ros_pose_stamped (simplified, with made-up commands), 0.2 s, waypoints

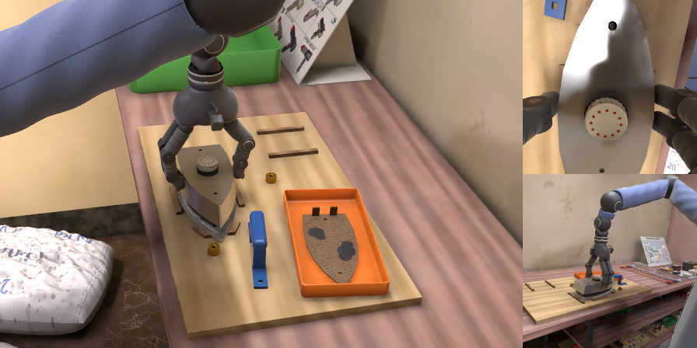R 597 -95 83, 0 1 -100, -99 14 0, 88, tips 0 -60 176, 15 50 178, -15 52 178. Base. Camera 220 -1218 830, 34 78 -53, 93 -38 3
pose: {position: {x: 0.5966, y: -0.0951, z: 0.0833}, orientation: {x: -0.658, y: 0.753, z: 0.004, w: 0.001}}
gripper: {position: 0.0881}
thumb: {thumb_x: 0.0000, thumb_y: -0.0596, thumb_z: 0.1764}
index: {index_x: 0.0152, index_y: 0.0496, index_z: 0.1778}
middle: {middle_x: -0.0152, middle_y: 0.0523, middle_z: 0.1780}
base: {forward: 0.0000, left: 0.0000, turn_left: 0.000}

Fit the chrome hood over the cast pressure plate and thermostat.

pose: {position: {x: 0.5967, y: -0.0954, z: 0.0792}, orientation: {x: -0.660, y: 0.751, z: 0.007, w: 0.005}}
gripper: {position: 0.0731}
thumb: {thumb_x: 0.0000, thumb_y: -0.0427, thumb_z: 0.1754}
index: {index_x: 0.0152, index_y: 0.0372, index_z: 0.1768}
middle: {middle_x: -0.0152, middle_y: 0.0368, middle_z: 0.1769}
